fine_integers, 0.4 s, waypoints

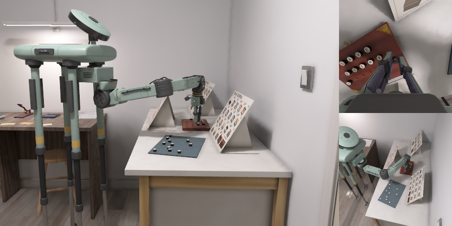R 700 304 75, -1 -1 -100, -22 -97 1, 16. Base. Camera 1022 -1515 462, -26 95 -19, 96 27 1
69956,30401,7515,31151,-3538,-143,1613,0,0,0

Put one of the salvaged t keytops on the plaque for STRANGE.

66741,41962,7515,27702,-14775,-4,880,34,12,2
